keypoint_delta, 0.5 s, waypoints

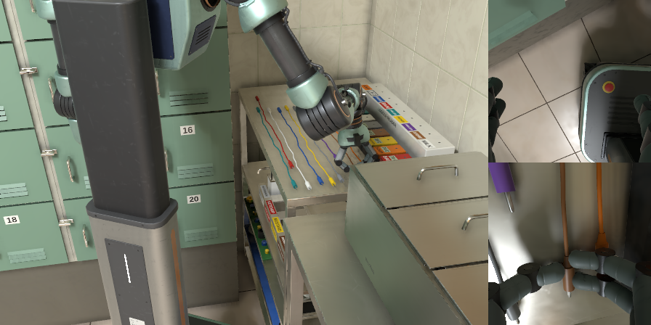R 313 756 1282, 17 98 -5, 98 -17 11, 5, tips 0 -13 130, 12 8 131, -12 10 131. L -425 1034 1403, 2 99 15, 94 3 -34, 126, tips 0 75 145, 12 -74 147, -12 -74 147. Base. Camera 1641, -1 49 87, 100 3 0

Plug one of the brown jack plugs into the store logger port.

R509472496484500526476504522t500508495i500494496m500493496 L500500500 B500500500
